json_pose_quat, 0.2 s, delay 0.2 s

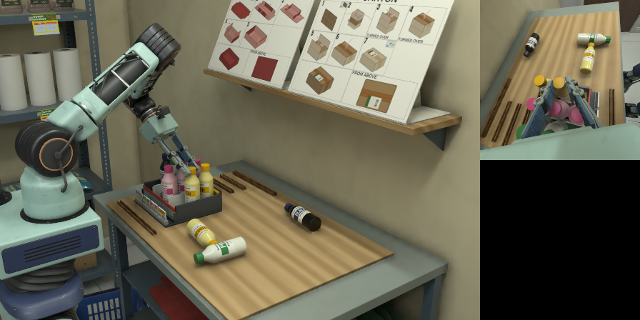R 470 178 164, 28 -64 -71, -92 -40 -1, 29. Base. Camera -231 -1136 726, 53 78 -34, 83 -56 -1
{"arm": {"position": [0.470, 0.178, 0.164], "rotation": [0.204, 0.772, -0.510, 0.319], "gripper": 0.029}, "base": [0.000, 0.000, 0.000]}

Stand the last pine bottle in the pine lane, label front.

{"arm": {"position": [0.469, 0.179, 0.170], "rotation": [0.203, 0.773, -0.511, 0.317], "gripper": 0.041}}
